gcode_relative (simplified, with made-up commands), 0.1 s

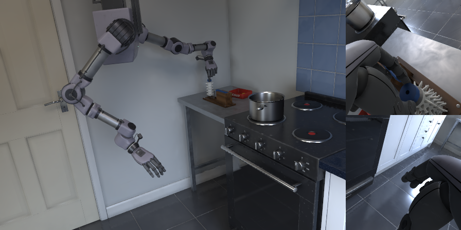R 117 -286 757, 31 9 -95, 66 -74 15, 96, tips 15 -12 123, 26 105 124, 5 106 125, -16 106 122, -40 102 103. L 524 504 1003, 0 0 -100, -8 100 0, 12, tips 14 -28 124, 22 -64 125, 5 -45 63, -12 -43 56, -28 -40 51. Camera 246 -1554 1476, -1 94 -33, 99 -3 -10

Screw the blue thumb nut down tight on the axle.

T1 G91 G1 X-0.1 Y0.0 Z0.0
T2 G91 G1 X-0.1 Y0.0 Z0.0 A0.0 B0.0 C0.0 S11.4
T2 M100 (thumb) -0.5 4.1 0.5
T2 M100 (index) 0.5 -4.0 1.0
T2 M100 (middle) 0.0 1.4 1.0
T2 M100 (little) -0.1 1.5 1.0
